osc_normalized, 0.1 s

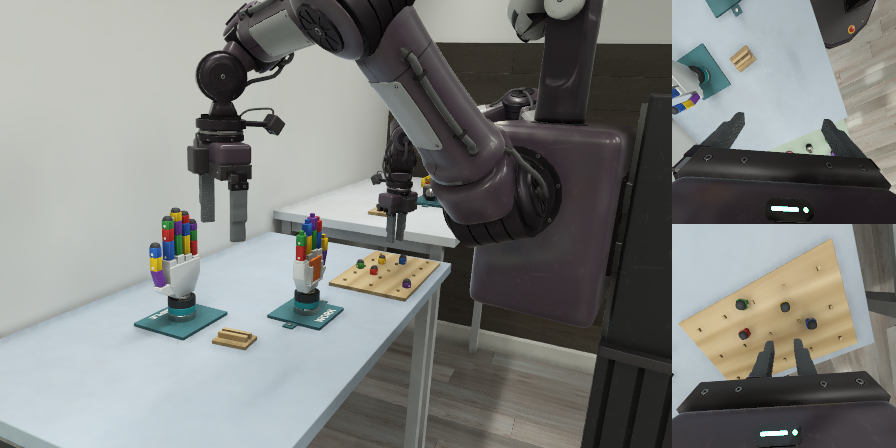R 494 -383 98, 0 0 -100, -22 -98 0, 27. L 444 310 271, 0 0 -100, -91 41 0, 110. Base. Camera -104 860 466, 52 -82 -24, -84 -54 5

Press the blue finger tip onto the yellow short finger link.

[0.000, -0.101, -0.071, -0.003, -0.003, 0.050, 0.50, 0.000, 0.000, 0.000, 0.000, 0.000, 0.000, -1.00, 0.000, 0.000, 0.000]
